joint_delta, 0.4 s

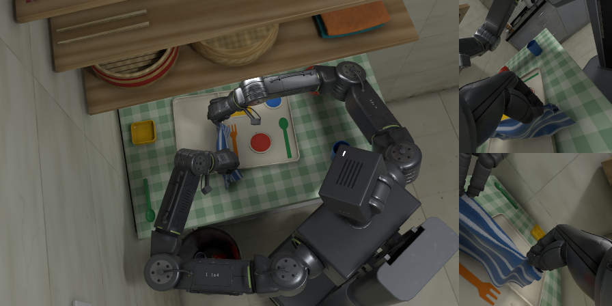R joints 76 26 -68 97 66 -64 6, 561 21 913, 18 3 -98, 50 86 12, 0, tips 12 34 105, 19 43 106, 4 42 106, -11 38 102, -23 40 92. L joints 84 51 -79 112 117 -72 -50, 413 106 904, 0 -1 -100, 31 95 -1, 0, tips 10 -30 103, 15 -39 104, 3 -40 104, -11 -39 102, -24 -40 92. Torso joints 599. Base. Camera 9 363 2277, 31 -20 -93, -67 -74 -6

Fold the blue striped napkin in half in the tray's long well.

R456636530605417578520500t503521491i498489495m500493497r500500501l500500500 L572392458450504534578500t504485495i502510496m500502499r500500500l500499500 T498 B500500500
